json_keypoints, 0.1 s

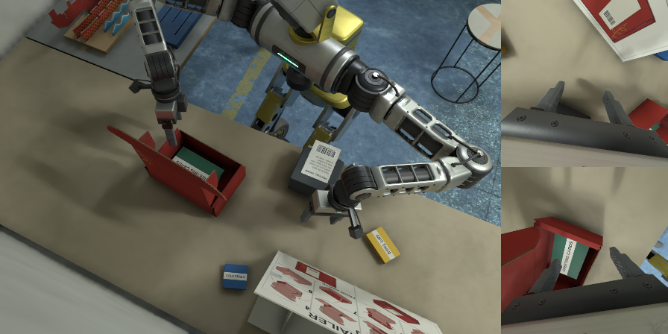R 447 -118 109, 16 15 -98, -72 -66 -22, 91. L 367 334 66, 23 -14 -96, 68 -68 26, 73. Base. Camera 696 413 990, -31 -30 -90, -68 73 -1
{"right": {"points": [427.9, -136.4, 226.3, 486.9, -82.1, 121.3, 407.1, -154.7, 97.1]}, "left": {"points": [338.9, 350.6, 181.8, 398.1, 301.9, 78.5, 335.0, 365.2, 54.1]}, "base": [0.0, 0.0, 0.000]}

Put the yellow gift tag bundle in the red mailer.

{"right": {"points": [417.3, -187.1, 221.5, 464.1, -110.8, 125.1, 410.4, -198.0, 90.5]}, "left": {"points": [323.6, 386.2, 182.5, 382.2, 354.8, 72.4, 308.6, 408.8, 56.7]}}
